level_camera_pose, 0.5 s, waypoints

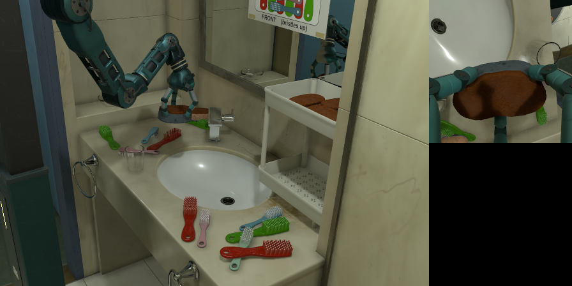R -123 623 1557, -16 99 -4, -96 -14 25, 78, tips 0 -43 153, 42 24 153, -43 25 153. Base. Camera 855, 1 43 90, 100 -3 0
R469656639484599496404486525078t500500500i500500500m500500500 B500500500

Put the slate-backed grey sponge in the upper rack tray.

R486644627493600496403494522063t500504499i495498499m506496499
